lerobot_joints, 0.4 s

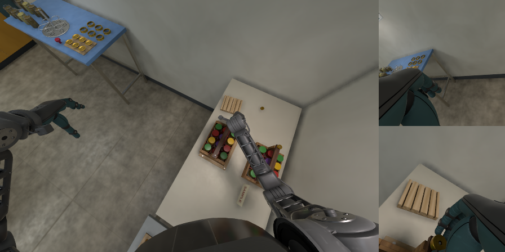R joints -5 19 -10 105 -15 -79 65, 465 -336 955, 0 1 -100, 66 -75 -1, 24, tips 16 26 124, 24 65 125, 6 64 125, -10 43 56. L joints 8 61 8 130 56 -89 31, 461 363 1290, 0 0 -100, -100 0 0, 96, tips 15 12 123, 21 -106 124, 4 -106 125, -13 -107 122. Torso joints 585. Base. Camera 213 -9 1722, 33 -6 -94, -18 -98 0
{"right_j1.pos": -5.4, "right_j2.pos": 18.9, "right_j3.pos": -10.5, "right_j4.pos": 104.6, "right_j5.pos": -15.4, "right_j6.pos": -78.6, "right_j7.pos": 65.0, "right_grip.pos": 25, "right_thumb_x.pos": 15.9, "right_thumb_y.pos": 25.7, "right_thumb_z.pos": 124.3, "right_index_x.pos": 23.5, "right_index_y.pos": 65.2, "right_index_z.pos": 125.1, "right_middle_x.pos": 5.7, "right_middle_y.pos": 63.6, "right_middle_z.pos": 124.9, "right_ring_x.pos": -10.1, "right_ring_y.pos": 42.8, "right_ring_z.pos": 56.1, "left_j1.pos": 8.0, "left_j2.pos": 61.5, "left_j3.pos": 8.4, "left_j4.pos": 129.8, "left_j5.pos": 56.3, "left_j6.pos": -89.2, "left_j7.pos": 30.7, "left_grip.pos": 100, "left_thumb_x.pos": 15.1, "left_thumb_y.pos": 12.0, "left_thumb_z.pos": 123.1, "left_index_x.pos": 21.1, "left_index_y.pos": -105.7, "left_index_z.pos": 124.2, "left_middle_x.pos": 4.0, "left_middle_y.pos": -106.2, "left_middle_z.pos": 125.3, "left_ring_x.pos": -12.5, "left_ring_y.pos": -106.9, "left_ring_z.pos": 121.5, "t1.pos": 584.9, "forward.pos": 0.0, "left.pos": 0.0, "turn_left.pos": 0.0}

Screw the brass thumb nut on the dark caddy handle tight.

{"right_j1.pos": -8.7, "right_j2.pos": 43.0, "right_j3.pos": -15.7, "right_j4.pos": 106.2, "right_j5.pos": 19.2, "right_j6.pos": -50.1, "right_j7.pos": 31.2, "right_grip.pos": 31, "right_thumb_x.pos": 16.0, "right_thumb_y.pos": 23.4, "right_thumb_z.pos": 124.3, "right_index_x.pos": 23.6, "right_index_y.pos": 68.0, "right_index_z.pos": 125.2, "right_middle_x.pos": 5.7, "right_middle_y.pos": 68.2, "right_middle_z.pos": 124.9, "right_ring_x.pos": -10.1, "right_ring_y.pos": 41.3, "right_ring_z.pos": 60.6, "left_j1.pos": 8.2, "left_j2.pos": 61.5, "left_j3.pos": 8.3, "left_j4.pos": 129.8, "left_j5.pos": 56.3, "left_j6.pos": -89.2, "left_j7.pos": 30.7, "left_grip.pos": 100, "left_thumb_x.pos": 15.1, "left_thumb_y.pos": 12.0, "left_thumb_z.pos": 123.1, "left_index_x.pos": 21.1, "left_index_y.pos": -105.7, "left_index_z.pos": 124.2, "left_middle_x.pos": 4.0, "left_middle_y.pos": -106.2, "left_middle_z.pos": 125.3, "left_ring_x.pos": -12.5, "left_ring_y.pos": -106.9, "left_ring_z.pos": 121.5, "t1.pos": 584.5, "forward.pos": 0.1, "left.pos": -0.1, "turn_left.pos": 0.0}
